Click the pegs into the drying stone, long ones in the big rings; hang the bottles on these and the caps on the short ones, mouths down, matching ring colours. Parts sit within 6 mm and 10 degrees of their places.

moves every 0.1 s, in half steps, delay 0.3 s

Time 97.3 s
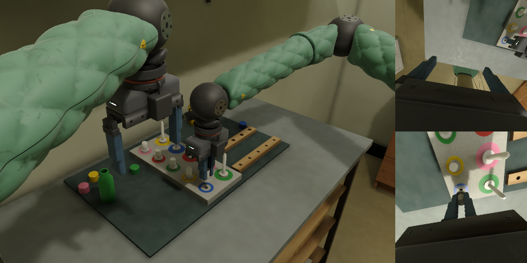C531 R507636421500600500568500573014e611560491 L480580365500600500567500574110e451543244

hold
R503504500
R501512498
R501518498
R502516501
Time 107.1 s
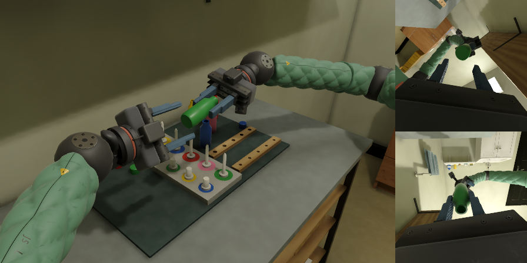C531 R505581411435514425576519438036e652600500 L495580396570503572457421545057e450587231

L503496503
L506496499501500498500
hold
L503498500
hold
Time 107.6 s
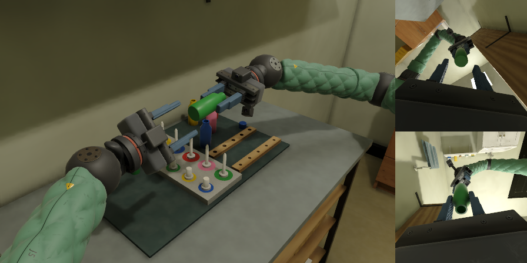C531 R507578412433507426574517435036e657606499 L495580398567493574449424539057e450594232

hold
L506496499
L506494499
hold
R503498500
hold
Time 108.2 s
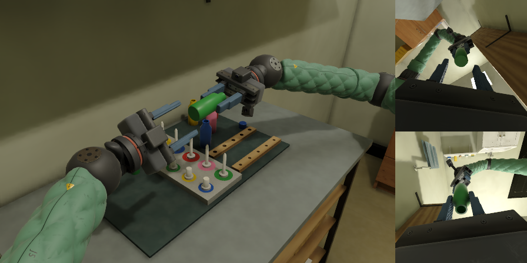C531 R507578412433507426574517435036e657606499 L495580398567492574448424539057e450595232

hold
L512496510
L522496520
L535494536
L543492545e481500562
L542492541
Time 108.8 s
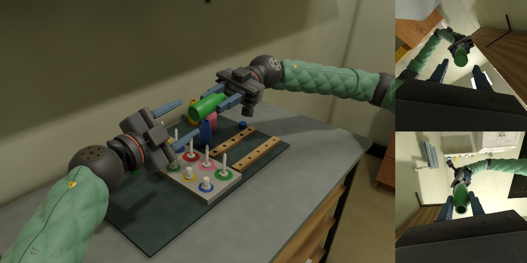C531 R507578411433507426574517435036e657606499 L497579399567492574449424539057e450594233

L530494529
L517496514
hold
L504498501
L503498500500500500475
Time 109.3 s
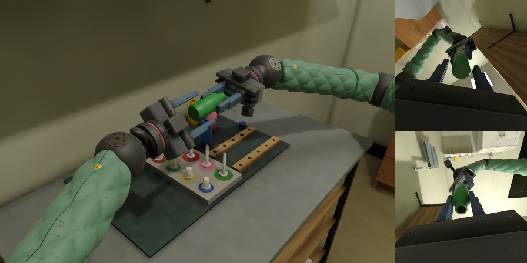C531 R507579412433507426574517435036e656606499 L505578408567492574449424539057e447594243

hold
hold
hold
hold
hold
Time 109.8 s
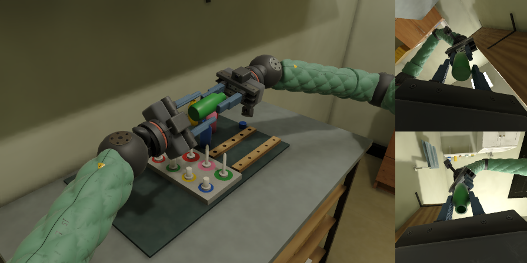C531 R507579412433507426574517435036e657606499 L505578409567492574448424539041e446595244

R503498497500500500518
hold
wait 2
R504496501 L501498498
R512496510 L495498491
R522496523e524506499 L487500482499500502500
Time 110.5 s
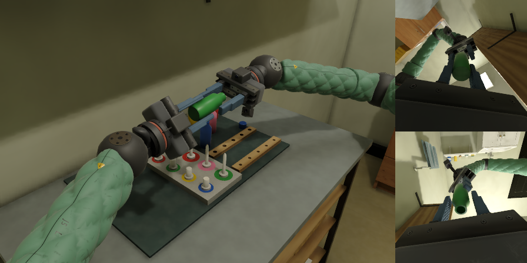C531 R507579411433507426574517435054e656606499 L505578409567492574448424539036e446594244

R535498546504500498500e544502499 L487506482490500510500
R543500565511496496505 L490514490481500518500
R534512576520492491500 L502518504474500523500e493432512
R517524578528490487500 L512522520470500527500e487440536
R504532572535488485500 L519522531470500527500e486436553
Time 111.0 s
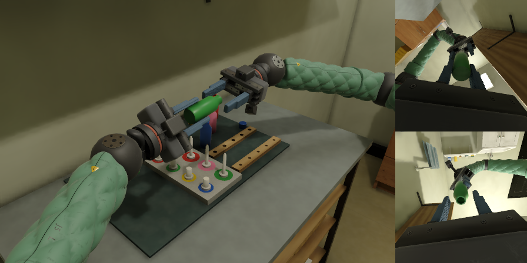C531 R511579416433508426574517435054e662605499 L503579406567496574450424541036e447592241

R498536570537488483500 L521524532469500526500e488422560
R498528570537488483500 L520514529470500527500e493402563
R500530567535488485500 L520516526470498527500e497402564
R502530568537488483500 L523516526470498527500
R501532570537488483500 L522520527470500527500
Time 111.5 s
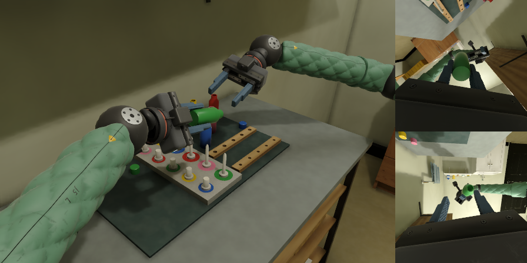C531 R515585436442534426582523447059e667599500 L505585411565528571467427560036e445573248

R499530571537488483500 L518520525470500527500
R498530573537488483500 L517518527469500529500
R499530568537488483500 L518516525470500527500e523406590
R501528570537488483500 L520516523470500527500
R501528572538488484500 L520516523470498527500
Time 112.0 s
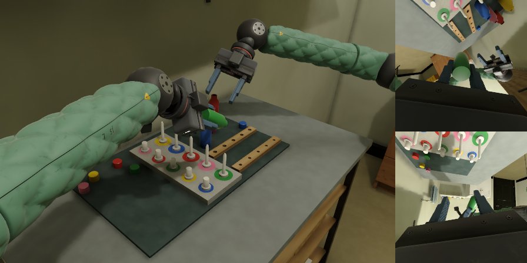C531 R515594454457563435590524464059e661590501 L510591418554560559483438577036e446548264

R498528573538488484500e457468499 L518516525470498527500
R498526573537488483500 L517514524472500526500
R498526573537488483500 L517514521469500526500e543436606
R498526570537488483500 L514514521470500527500e549438606
R499526571538488484500 L517514521472500526500e553446607
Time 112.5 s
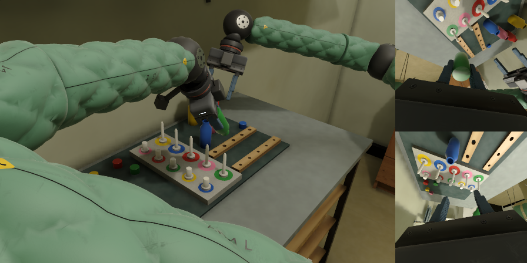C531 R515602473474586455596519481059e653582501 L514596425536584541495458591036e454525285

R498526573538488484500 L517516521472500526500
R498526570535488485500 L517514521472500526500
R498540560531490487500 L513526518473500524500
R498550547524492489500 L513536516478500521500
R497548526515494494500 L507536508487500513500
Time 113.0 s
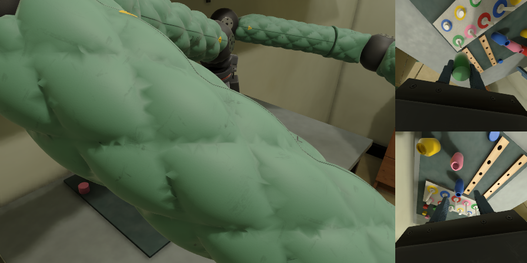C531 R515610493491598483600508497059e645575501 L518600432515598516502483599036e468508309

R498534509 L503528500e509514540
R500516497 L500516497
R501504493 L501504496
R501500496 L501500496
hold
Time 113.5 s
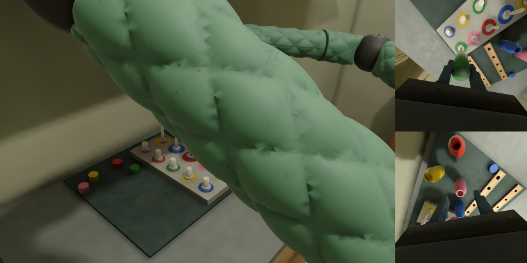C531 R514621504500600500600500504059e640575500 L521609436500600500503500600036e478504326

hold
hold
hold
hold
R499494494
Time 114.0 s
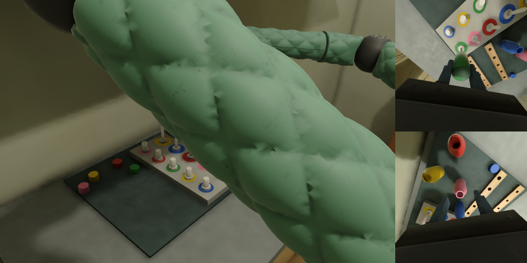C531 R514622504500600500600500504059e641576500 L521610435500600500503500600036e478504326

R498494493 L499496494
hold
hold
hold
R500502497 L500504497
R500510497 L497514497
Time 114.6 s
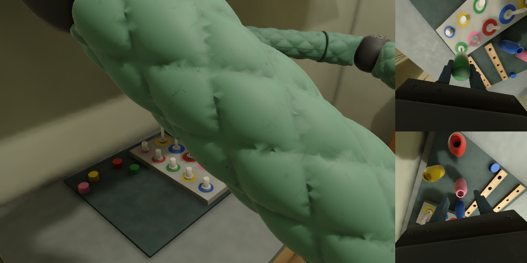C531 R514622503500600500600500504059e640576500 L520610435500600500503500600036e478504326

R501524496 L497530497
R499536494 L498542499
R498542496 L500550497e493530531
R498542496 L501550496
R500536497 L503548497500500500500
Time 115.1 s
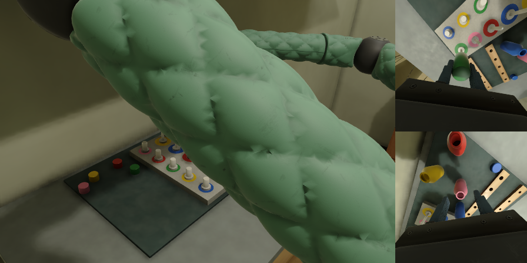C531 R514626503500600500600500504059e640577500 L520614435500600500503500600036e477505327

R501528496 L501546496
R500516497 L500538497
R500508497 L500524497
R500502497 L500510497
hold
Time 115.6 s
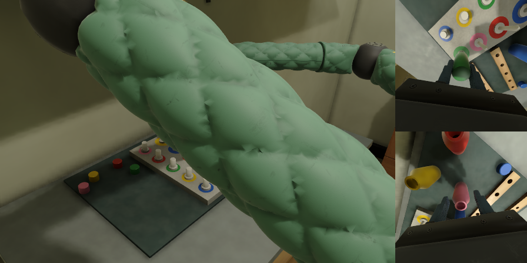C531 R514636503500600500600500504059e640581500 L520628435500600500503500600036e476511332

L500502497
R500498497
R500498497500500500475 L500502497500500500517
hold
hold
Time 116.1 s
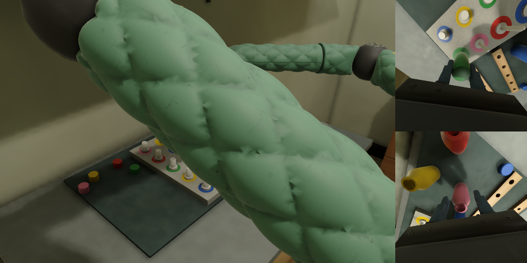C531 R513637503500600500600500504059e640582500 L520630435500600500504500600036e475512333

L503498497
L503496497
hold
R500494497 L500494497
R500486497 L500484497
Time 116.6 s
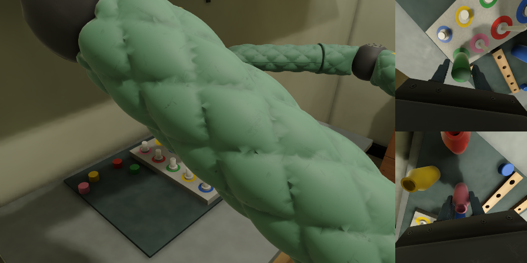C531 R513637503500600500600500504036e640582500 L520630435500600500504500600053e475513333

R501474496 L500468497e503498503
R503454493495502503500 L500438497e506484492
R504438488488502508500 L501414498501500498500e502480478
R505438484482504513500 L501406506509498489500e483498466
R505446478476504517500 L497414516516496480505e465520457
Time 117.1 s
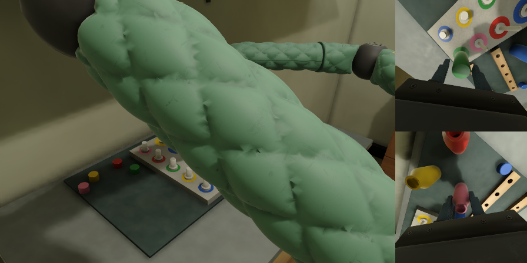C531 R513634502500600499600500504036e640581500 L520626435500600500503500600053e476511332

R505456478472504519500 L494436523523494472500
R505458478471504520500 L493458525524494470500
R506460479470506522500e529518503 L493470528525494469500
R508458478468506521500 L496474527526494467500
R509456476471504520500 L499476527526494467500
